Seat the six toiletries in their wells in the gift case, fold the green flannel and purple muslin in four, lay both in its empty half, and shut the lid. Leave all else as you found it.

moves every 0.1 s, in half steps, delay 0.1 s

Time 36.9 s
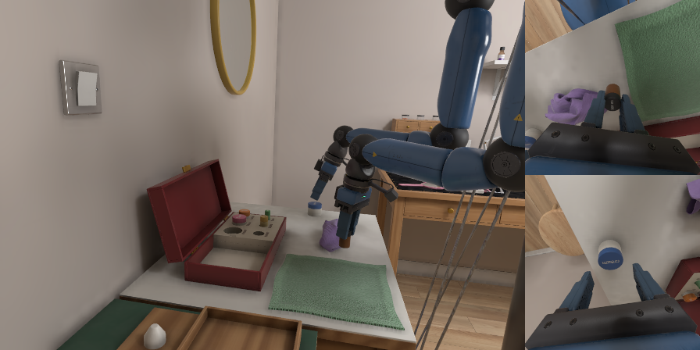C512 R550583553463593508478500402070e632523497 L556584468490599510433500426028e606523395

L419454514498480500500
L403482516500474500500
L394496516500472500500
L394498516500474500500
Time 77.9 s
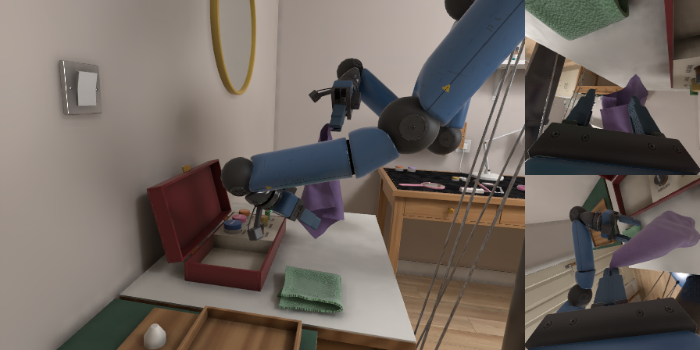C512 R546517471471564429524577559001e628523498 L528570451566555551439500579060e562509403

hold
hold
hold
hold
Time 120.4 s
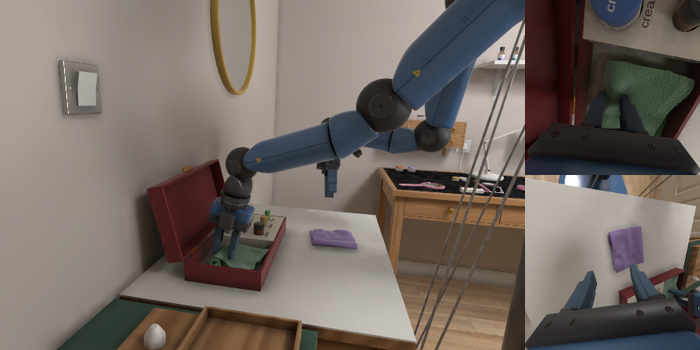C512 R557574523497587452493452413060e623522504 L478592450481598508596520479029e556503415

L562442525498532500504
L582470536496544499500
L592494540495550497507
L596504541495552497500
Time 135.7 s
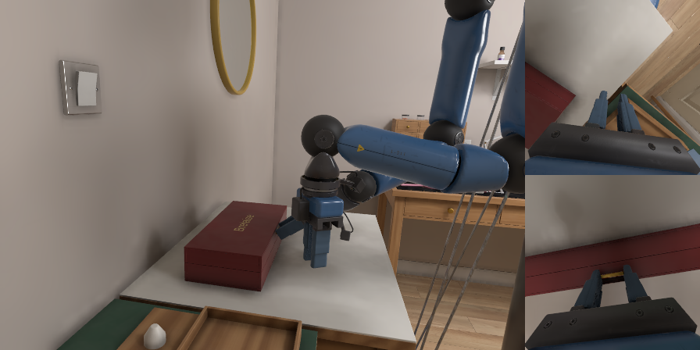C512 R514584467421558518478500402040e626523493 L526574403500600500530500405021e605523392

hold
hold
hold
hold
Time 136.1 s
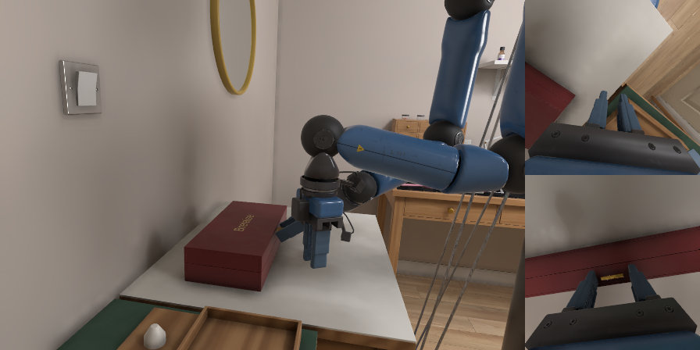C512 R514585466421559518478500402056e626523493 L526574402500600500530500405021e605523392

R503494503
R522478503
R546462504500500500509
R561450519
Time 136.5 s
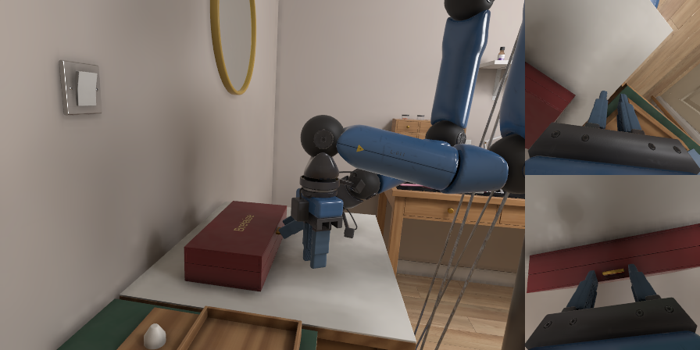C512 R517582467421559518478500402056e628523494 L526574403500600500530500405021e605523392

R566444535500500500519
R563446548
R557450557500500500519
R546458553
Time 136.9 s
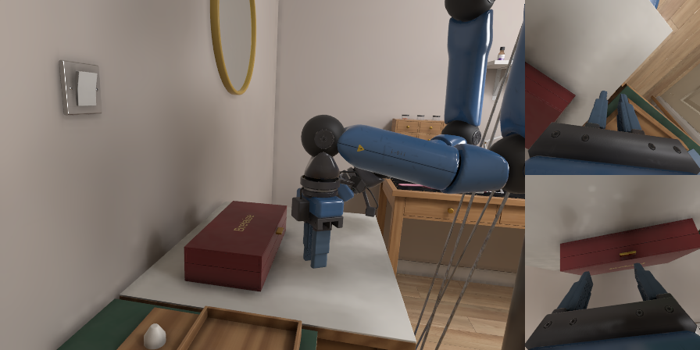C512 R531570475421559517479500402079e644522503 L526574403500600500530500405021e605523392

R532468540
R518482520
hold
hold
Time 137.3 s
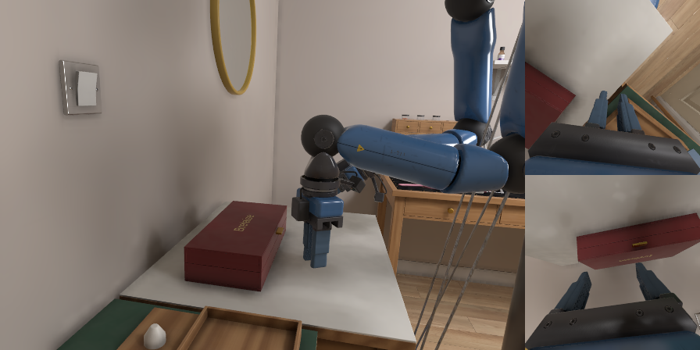C512 R538564482421559517479500402080e654520508 L526574403500600500530500405021e605523392

hold
hold
hold
hold
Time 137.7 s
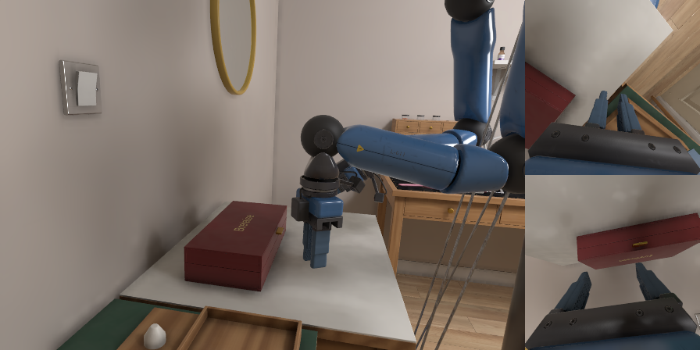C512 R538564482421559517479500402080e654520508 L526574403500600500530500405021e605523392

R500500500
hold
hold
hold
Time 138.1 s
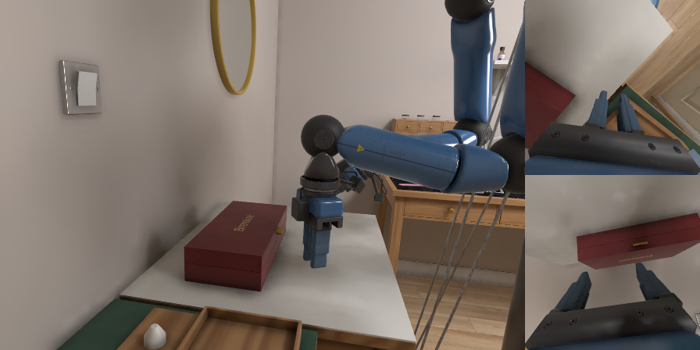C512 R538564482421559517479500402080e654520508 L526574403500600500530500405021e605523392

done
